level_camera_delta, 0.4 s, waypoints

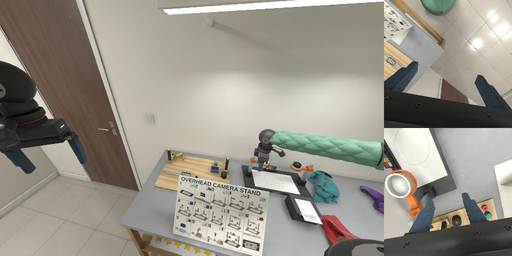R 411 590 562, 4 100 0, -37 1 -93, 53. L -371 259 256, 0 100 0, -96 0 -29, 110. Base. Camera 798, 0 50 87, 100 0 0

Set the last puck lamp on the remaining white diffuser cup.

R384530550499443502500 L500500500500500500500 B500500500
